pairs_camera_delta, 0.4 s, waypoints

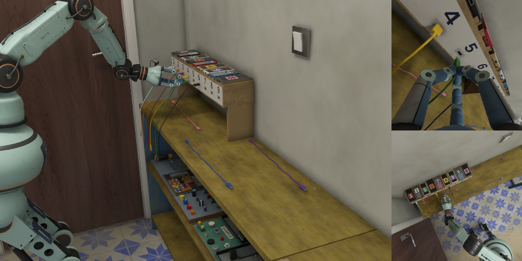R -69 -214 1939, 96 19 23, 25 -11 -96, 0, tips 0 -8 146, 5 2 146, -7 5 147. Base. Camera 1460, -5 -93 -37

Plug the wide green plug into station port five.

position x=+7 y=-4 z=+3 rotation rx=+0.5 ry=+0.9 rz=+0.1 thumb thumb_x=+0 thumb_y=+9 thumb_z=-5 index index_x=-10 index_y=-6 index_z=-7 middle middle_x=+12 middle_y=-8 middle_z=-8 | base forward=+0 left=+0 turn_left=+0.0
